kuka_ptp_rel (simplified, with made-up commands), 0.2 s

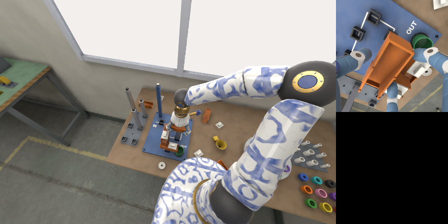R joints 25 38 71 129 -52 49 -99, 352 192 174, 2 1 -100, -100 1 -2, 65, tips 0 -41 147, 35 20 146, -35 21 146. Torso joints 581. Base. Camera 10 168 814, 55 13 -82, 24 -97 0

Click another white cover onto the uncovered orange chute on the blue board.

PTP_REL {A1 1.76, A2 -1.01, A3 2.36, A4 -0.40, A5 2.06, A6 1.34, A7 -1.49}
GRIP(65.5)
